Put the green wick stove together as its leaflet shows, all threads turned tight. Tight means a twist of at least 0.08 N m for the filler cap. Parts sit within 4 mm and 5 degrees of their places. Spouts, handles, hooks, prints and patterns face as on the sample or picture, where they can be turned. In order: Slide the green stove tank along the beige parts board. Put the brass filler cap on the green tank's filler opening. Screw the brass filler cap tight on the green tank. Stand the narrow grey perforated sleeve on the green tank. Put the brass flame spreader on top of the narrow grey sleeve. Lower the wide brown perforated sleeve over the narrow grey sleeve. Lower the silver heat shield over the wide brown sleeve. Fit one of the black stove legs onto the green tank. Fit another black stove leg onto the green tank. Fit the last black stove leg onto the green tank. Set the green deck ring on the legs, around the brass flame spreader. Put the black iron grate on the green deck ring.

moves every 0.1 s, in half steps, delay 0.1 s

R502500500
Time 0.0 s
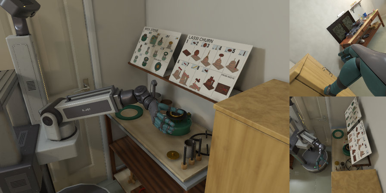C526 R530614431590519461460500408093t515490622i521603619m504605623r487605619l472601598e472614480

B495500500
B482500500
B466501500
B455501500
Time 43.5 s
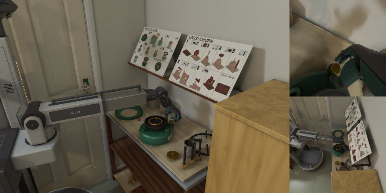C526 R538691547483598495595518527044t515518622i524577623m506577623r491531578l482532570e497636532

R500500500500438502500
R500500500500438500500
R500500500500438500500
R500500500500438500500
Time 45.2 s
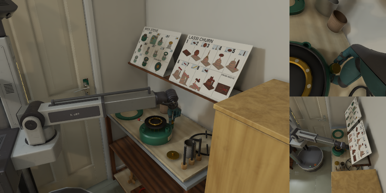C526 R538691548493598484534517592033t515523622i524568623m506573623r491531578l482532570e511636523

Rt500504500i499498500m500496500
Rt501500500m500496500
Rm500496501
Rm500496500
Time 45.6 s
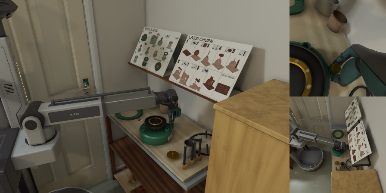C526 R538691548493598484534517592027t515525622i524566623m506568623r491531578l482532570e511636523

Rt500502500i500497500m500499500
Rt500508498i500494499m500497498r500500499l501500500
Rt501514496i499491498m500495497r501499496l501499497
Rt501516495i498490498m500493497l502499496
Ri498489498r500499496
Rr500499496l502500496
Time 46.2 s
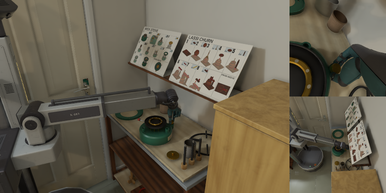C526 R538691548493598484534517592024t515527622i524565623m507566622r492531575l483531567e511636523

Rm499493498r500499496l501499496
Rt502517495i498489498r500499496l501499496
Rr500499496l501499496
Rr500499496
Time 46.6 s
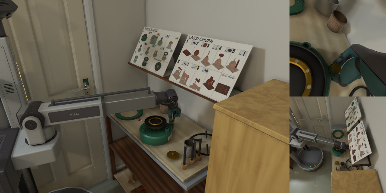C526 R538691548493599484534517592023t515527622i524564623m506565622r492529571l484530562e511636523

R502498496498506500500r500499496l500500498
R502498496498514500500r500499496
R502500496500524500500
R504500496500532500500r500500496l500501499
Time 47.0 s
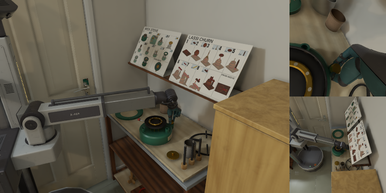C526 R538691548492598484540518590023t515527622i524564623m506565622r492528567l483530559e510636523

R504500496500538500500
R502500496500544500500
R502498496498548500500
R504498496498550500500
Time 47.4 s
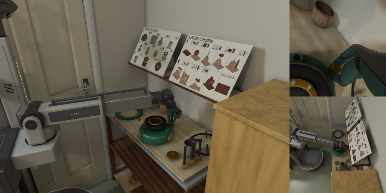C526 R538691548488598488565517574023t515527622i524564623m506565622r492528565l483531557e505636524

R502500494500548500500
R502500494500548500500
R502500494498548500500
R502500494498548500500
